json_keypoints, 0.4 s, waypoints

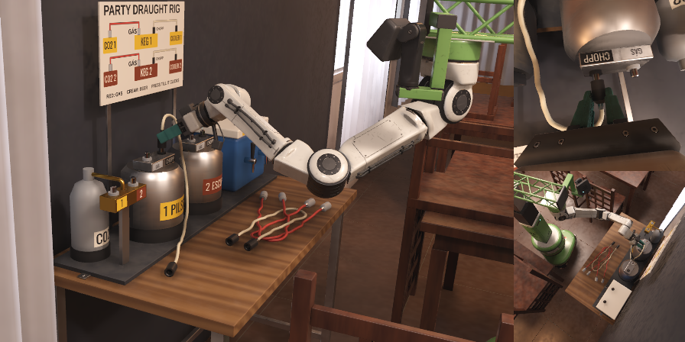R 1051 3 282, 84 -10 -53, 12 99 0, 23. Camera 591 1581 696, 12 -95 -29, -99 -14 6
{"arm": {"points": [949.6, 14.4, 345.0, 1048.3, -18.8, 281.5, 1053.3, 24.3, 281.6]}}

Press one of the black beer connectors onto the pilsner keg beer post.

{"arm": {"points": [949.2, 14.5, 337.5, 1048.7, -6.9, 273.1, 1051.0, 13.0, 273.1]}}
